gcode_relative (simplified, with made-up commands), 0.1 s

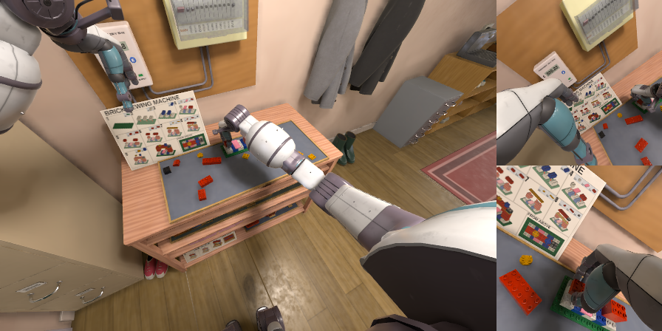R 825 -146 847, 1 1 -100, 100 8 1, 25, tips 21 35 153, 33 80 154, 10 81 153. L 685 130 1249, 0 0 -100, -100 0 0, 119, tips 22 14 152, 30 -130 154, 6 -130 154. Camera 145 -25 1498, 59 -21 -78, -33 -94 0

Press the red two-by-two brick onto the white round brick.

T1 G91 G1 X-0.1 Y-0.2 Z4.4 A0.0 B0.0 C0.0 S11.7
T1 M100 (thumb) -1.5 -13.9 4.0
T1 M100 (index) 1.0 6.7 1.1
T1 M100 (middle) 0.5 5.7 2.1
